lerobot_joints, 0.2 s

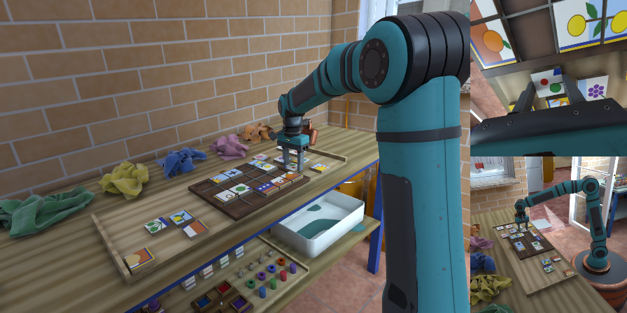R joints 26 9 103 0 68 59, 663 -291 30, 0 0 -100, 100 10 0, 53. Camera -20 380 457, 79 -49 -37, -55 -83 -9
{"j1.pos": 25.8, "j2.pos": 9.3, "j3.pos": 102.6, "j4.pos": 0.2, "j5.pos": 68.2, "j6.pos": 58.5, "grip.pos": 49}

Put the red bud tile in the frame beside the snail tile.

{"j1.pos": 25.7, "j2.pos": 8.7, "j3.pos": 101.4, "j4.pos": -0.3, "j5.pos": 69.8, "j6.pos": 58.8, "grip.pos": 39}
